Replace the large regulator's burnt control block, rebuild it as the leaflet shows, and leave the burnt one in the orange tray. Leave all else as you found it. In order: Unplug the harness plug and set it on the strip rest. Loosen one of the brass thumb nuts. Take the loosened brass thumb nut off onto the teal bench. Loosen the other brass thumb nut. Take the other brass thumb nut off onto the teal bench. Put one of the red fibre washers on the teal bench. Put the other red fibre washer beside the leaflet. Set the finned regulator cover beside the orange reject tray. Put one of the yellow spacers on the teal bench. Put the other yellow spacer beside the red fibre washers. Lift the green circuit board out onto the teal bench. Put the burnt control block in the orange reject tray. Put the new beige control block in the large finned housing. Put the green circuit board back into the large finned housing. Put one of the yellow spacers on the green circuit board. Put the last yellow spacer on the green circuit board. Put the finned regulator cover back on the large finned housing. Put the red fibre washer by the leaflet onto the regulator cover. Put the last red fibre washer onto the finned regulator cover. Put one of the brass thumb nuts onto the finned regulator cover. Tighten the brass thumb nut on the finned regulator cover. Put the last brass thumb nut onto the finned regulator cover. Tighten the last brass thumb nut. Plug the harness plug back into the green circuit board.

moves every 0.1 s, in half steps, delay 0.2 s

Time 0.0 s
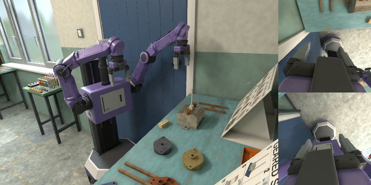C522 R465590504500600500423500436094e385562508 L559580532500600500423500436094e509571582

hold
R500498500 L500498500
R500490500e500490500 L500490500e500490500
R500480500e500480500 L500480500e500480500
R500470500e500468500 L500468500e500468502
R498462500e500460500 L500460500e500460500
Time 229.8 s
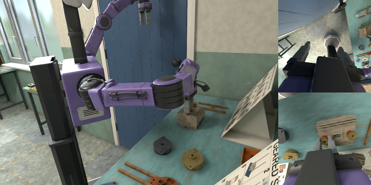C522 R552617457500600500568500573024e517558380 L508516577500600500534500406094e444506547

R500500502500634500500
R500500502502636500500e495472503
R500500502500636500500
R500500502500634500500e497476508
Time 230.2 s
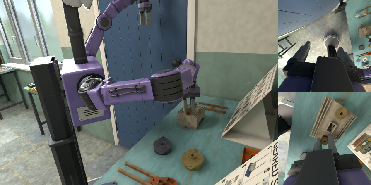C522 R551617457500600500600500493024e516553381 L508516577500600500534500406094e444506547

R502500502500634500500
R502500502500636498500e495474507
R502500502500636498500
R502500502500634498500e493468509
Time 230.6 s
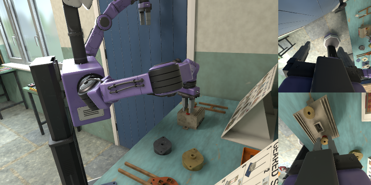C522 R551617457500600500557500418024e516547383 L508516577500600500534500406094e444506547

R502500502500634500500
R502500502500636500500e492466515
R502500500500628498500
R502500500500586498500
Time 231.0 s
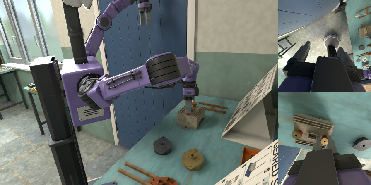C522 R551617457500600500471500404024e514541385 L508516577500600500534500406094e444506547

hold
R502500500500508500500
hold
hold
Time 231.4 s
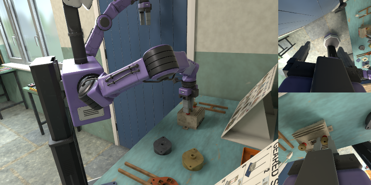C522 R551617457500600500429500429024e513536387 L508516578500600500534500406094e444507548

hold
R502500500500450500514e506518489
R502500500500400500508
R500500500500370500500e509540479
R500500500500366500500
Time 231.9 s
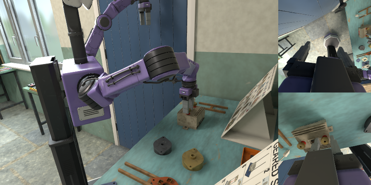C522 R551617457500600500443500418038e513537387 L508516578500600500534500406094e444506547

R500500500500366500500e507538483
R500500500500364500500
R500500500500364500500e506534489
R500500500500364500500
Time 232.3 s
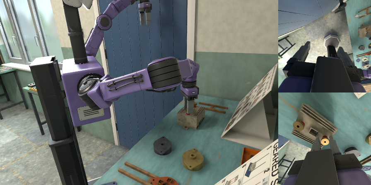C522 R552617457500600500528500404032e515544384 L508516578500600500534500406094e444506547

R500500500500366500500e506532491
R500500500500366500500
R500500500500366500500e505532495
R500500500500366500500
